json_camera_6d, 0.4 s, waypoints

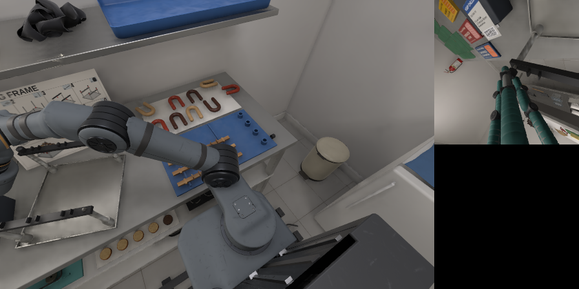R -629 207 438, -56 80 22, 48 10 87, 25. Base. Camera 668, 0 -59 -81
{"arm": {"position": [-0.629, 0.207, 0.438], "rotation": [-0.671, -0.596, 0.442, 0.482, 0.103, 0.870], "gripper": 0.025}, "base": [0.000, 0.000, 0.000]}

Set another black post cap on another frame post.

{"arm": {"position": [-0.629, 0.214, 0.448], "rotation": [-0.671, -0.595, 0.441, 0.482, 0.102, 0.870], "gripper": 0.015}, "base": [0.000, 0.000, 0.000]}
